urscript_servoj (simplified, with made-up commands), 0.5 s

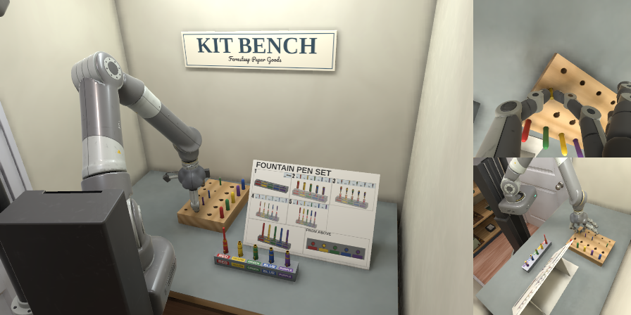R joints -22 38 -37 115 32 42 -65, 556 -71 82, 7 1 -100, 98 19 7, 3, tips 0 -15 175, 30 120 161, 0 11 178, -30 120 161. Torso joints 798. Base. Camera -603 -365 875, 89 10 -45, 8 -100 -6
servoj([-0.3836, 0.6703, -0.6465, 2.0156, 0.5513, 0.7268, -1.1376])
rq_move(251)
set_thumb([0.000, -0.015, 0.175])
set_index([0.030, 0.120, 0.161])
set_middle([0.000, 0.011, 0.178])
set_ring([-0.030, 0.120, 0.161])
set_torso([0.798])
set_base([0.000, 0.000, 0.0000])

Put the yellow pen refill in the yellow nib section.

servoj([-0.4676, 0.5510, -0.7653, 2.0267, 0.3994, 0.8482, -1.0951])
rq_move(255)
set_thumb([0.000, -0.008, 0.173])
set_index([0.030, 0.105, 0.172])
set_middle([0.000, 0.000, 0.173])
set_ring([-0.030, 0.105, 0.171])
set_base([0.000, 0.000, -0.0002])
